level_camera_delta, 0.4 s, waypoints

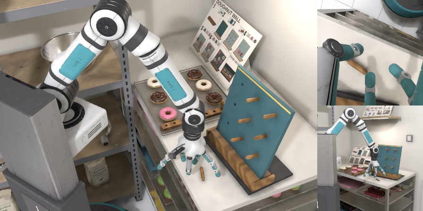R 78 1083 897, -4 100 -5, 16 6 99, 49, tips 0 -30 148, 104 -34 135, 24 33 150, -16 22 146, -104 -34 135. Base. Camera 1146, -2 66 75, 100 3 0

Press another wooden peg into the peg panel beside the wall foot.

R520489505470490508489t500502499i500500500m491488496r500500500l500500500 B500500500
